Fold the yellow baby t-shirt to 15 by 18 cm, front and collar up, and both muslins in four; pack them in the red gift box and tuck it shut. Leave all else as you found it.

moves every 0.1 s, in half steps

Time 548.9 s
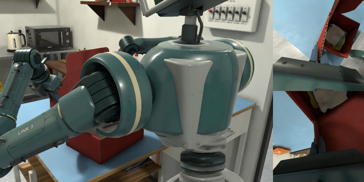C520 R481589515471586541418500443003e564543525 L433589466518581555592505462007e422588375

hold
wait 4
L496500502501496498500
L492500504501492498500
L490500508503488499500
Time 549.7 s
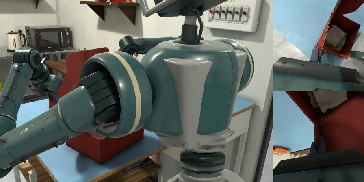C520 R481589515471587541418500443003e564543525 L432589466517581556594505465007e423588375

L488500511503486499500
L485500512500486500497
L485500512500486500500
R502500501 L485500512503490499505
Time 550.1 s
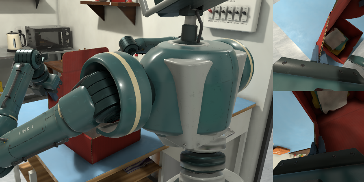C520 R481589515471587541418500443003e564543525 L430589469513580558596504473003e423588376

L486500510502492501500
L489500509500494500500
L488500511500494500497
L487500513502492501500
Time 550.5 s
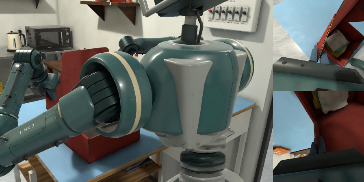C520 R481589515472587541418500443003e564543525 L427589471510580559598504479009e423588378

L488500514502490501500
L491498511502490501504
L493500507502492501500
L495500504
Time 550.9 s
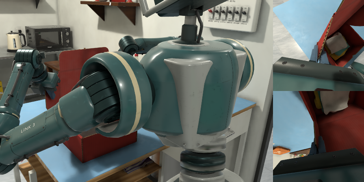C520 R481589515471587541418500443003e564543525 L425589474507580560599504484008e423588379

hold
hold
hold
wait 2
L501500498500492500500
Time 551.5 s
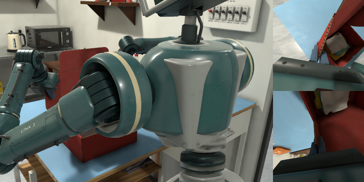C520 R481589515472587541418500443003e564543525 L425589474506579560599503485008e423588380

L504500498500486500500
L508500498502480501500
L510500499502476501500
L510500499500474500500
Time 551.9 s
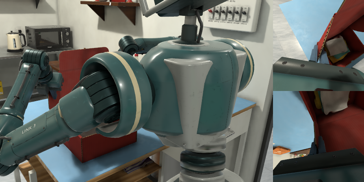C520 R481589515472587541418500443003e564543525 L427589474497579561600503500009e424590380

L510500499500474500500
L510500499500476500497
L510500499500476500500
L510500499500474500500
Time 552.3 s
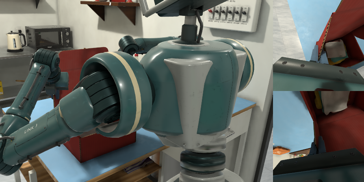C520 R481589515471587541418500443003e564543525 L430589474487579560598502518005e425591382

L510500499502474501503
hold
L500500500499494502500
L500502500499498502497
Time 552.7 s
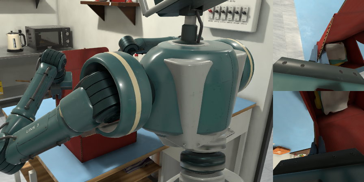C520 R481589515472587541418500443003e564543525 L430589474481579559596502527009e426592384

hold
L498500499
R500500500500500500500 L500500500500500500503
hold
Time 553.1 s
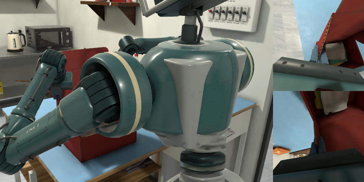C520 R481589515472587541418500443003e564543525 L431589474482579559596502526006e426592384

hold
hold
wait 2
L502500501500494500500
L504500501500490500500
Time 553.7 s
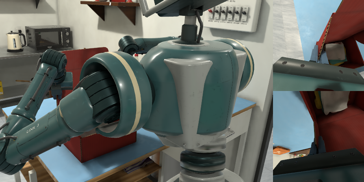C520 R481589515472587541418500443003e564543525 L431589474482579559596502527007e426592384

L508500503500484500500
L509500501500480500500
L511500502500478500500
L509500504500478500500
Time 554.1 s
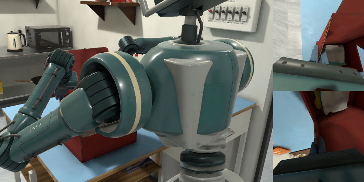C520 R481589515472587541418500443003e564543525 L433589474474579556591502541007e427593389

L509500504501478498500
L509500504501476498500
L508500506500476500500
L508500506500478500500
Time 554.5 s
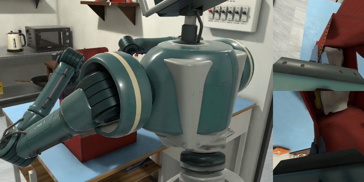C520 R481589515472587541418500443003e564543525 L435589475465579551583501556007e430594395

L508500506501478498500e502490523
L508500506501478498500e494480520
L508500506500478500500e493478522
L508500506500478500500e500484526
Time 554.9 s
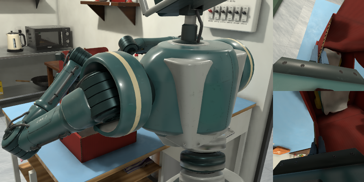C520 R481589515472587541418500443003e564543525 L437589477458579545572500569007e429590400

L507500504500482500500e498486521
L505500503500488500500e492482512
L502500501500494500500
hold
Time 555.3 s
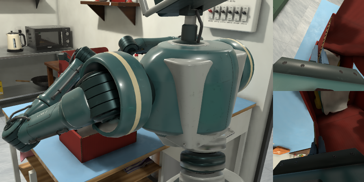C520 R481589515472587541418500443003e564543525 L438589477454579541565499576007e429587403

hold
R501500498501500503500 L503502499502500501500e495496497
R503502495504500505500 L504504498503500502500e491492492
R504504493507500507500 L506506494506500506500e491492489
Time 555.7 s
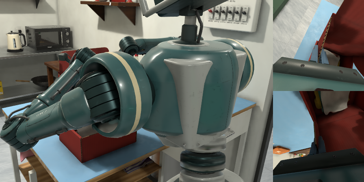C520 R481589514470586542418500442003e564543525 L439590477453578542565499576006e428587402

R506506492507500507500 L509506494507500507500e490496486
R506504494506500506500 L508506496507500504500e495500489
R504502498
hold
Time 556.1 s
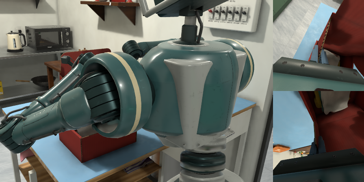C520 R482590513467582546418500442003e565544525 L440591476450574545565498576006e426586399

R500500500500500500500 L500500500500500500497
L500500500500506500500
L502500501499512502500
L500500500499510502500
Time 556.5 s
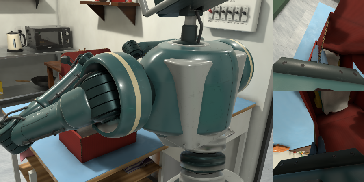C520 R482590513467582546419500442003e565544525 L440591476453574547569498572003e426586398

hold
hold
L500500500499500502506
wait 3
R501502498502500501500 L503502499501500503500
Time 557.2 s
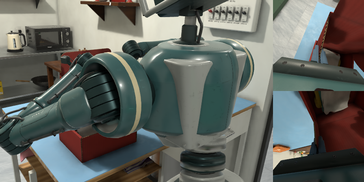C520 R482590513467582546418500442003e565544525 L440591476453574548570498571003e425586397

R502504497504500505500 L504504498504500505500
R504506493507500507500 L505506496507500507500
R506508492509500508500 L506508492507500507500
R507508490509500508500 L506510492509500508500
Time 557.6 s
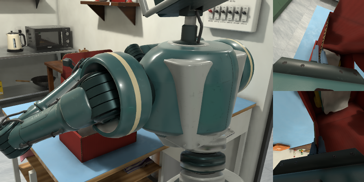C520 R483591512464578550418499442003e566545525 L441592475450569552570498571003e425588395

R508508491509500508500 L506510492509500508500
R507508493509500508500 L507510493507500507500
R506508492509500508500 L507510493507500507500
R506510492509500508500 L506510492509500508500
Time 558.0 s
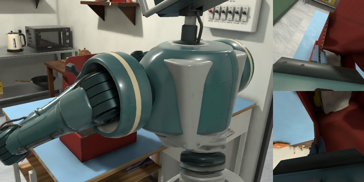C520 R485593510459572556418499442003e566547525 L443594473446562557571496571003e426590391

R506510492509500508500 L506510492507500507500
R506510492507500507500 L506510494507500507500
R506510492507500507500 L506510494507500507500
R507512493509500508500 L504512493509500508500
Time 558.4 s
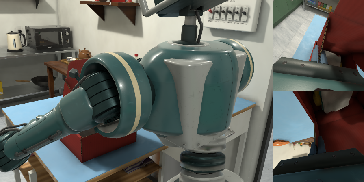C520 R486595509455565561418498442003e565550525 L444596472443554561571495570003e426592387

R506512492509500508500 L504512493509500508500
R504512493507500507500 L504512493507500507500
R504512493507500507500 L506512494507500507500
R504510493506500506500 L505510496506500506500
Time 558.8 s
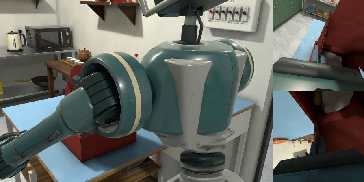C520 R487597507451557566419497442003e564553525 L445598470440545566572495570003e427594383

R502508497503500502500 L504506498502500504500
R501504498 L501504498
hold
hold
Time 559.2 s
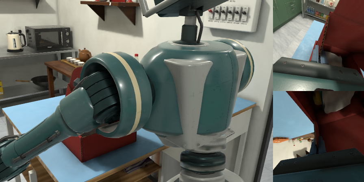C520 R488598506450555567419497442003e564554525 L445599470439543567572495569003e427595382

R500502500500500500523
hold
hold
hold
